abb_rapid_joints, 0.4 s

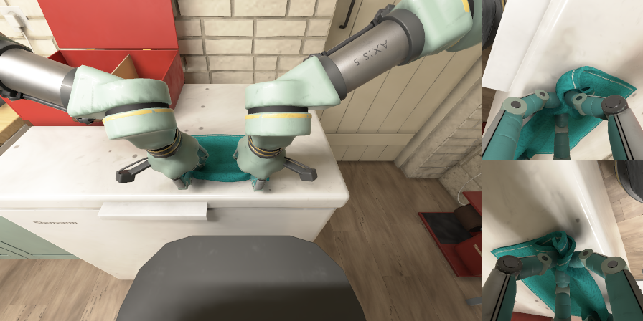R joints 123 16 -113 132 -116 77 151, 401 -31 31, 35 5 -93, -50 85 -14, 10, tips 0 -12 143, 10 8 143, -11 7 144. L joints 117 34 -107 139 -125 91 140, 403 121 30, 36 -2 -93, 44 88 15, 7, tips 0 11 143, 8 -6 143, -12 -8 144. Torso joints 217. Base. Head 0 48. Camera 104 1 401, 67 0 -75, 0 -100 0
T_ROB_R: MoveAbsJ [123.4,16.1,-112.8,131.5,-116.4,76.5,151.3], vmax, fine, tool0;
T_ROB_R: g_MoveTo 9.6;
T_ROB_R: Set_thumb [0.0,-12.5,143.5];
T_ROB_R: Set_index [10.3,7.6,142.9];
T_ROB_R: Set_middle [-11.3,6.6,143.8];
T_ROB_L: MoveAbsJ [116.6,33.6,-107.0,138.6,-124.7,90.8,140.4], vmax, fine, tool0;
T_ROB_L: g_MoveTo 7.4;
T_ROB_L: Set_thumb [0.0,11.0,143.3];
T_ROB_L: Set_index [7.6,-5.9,142.7];
T_ROB_L: Set_middle [-11.8,-8.4,144.5];
Set_torso [217.2];
Set_base [0.0,0.0,0.0];
Set_head [0.0,48.0];

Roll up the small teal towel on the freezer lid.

T_ROB_R: MoveAbsJ [120.2,20.1,-109.0,120.4,-93.9,78.3,128.6], vmax, fine, tool0;
T_ROB_R: g_MoveTo 9.9;
T_ROB_R: Set_thumb [0.0,6.3,131.7];
T_ROB_R: Set_index [-13.4,-7.6,125.2];
T_ROB_R: Set_middle [14.3,-8.3,123.9];
T_ROB_L: MoveAbsJ [115.6,35.6,-104.3,126.9,-102.6,90.5,123.2], vmax, fine, tool0;
T_ROB_L: g_MoveTo 12.1;
T_ROB_L: Set_thumb [0.0,-7.3,132.2];
T_ROB_L: Set_index [-14.8,8.5,124.3];
T_ROB_L: Set_middle [15.1,8.9,123.3];
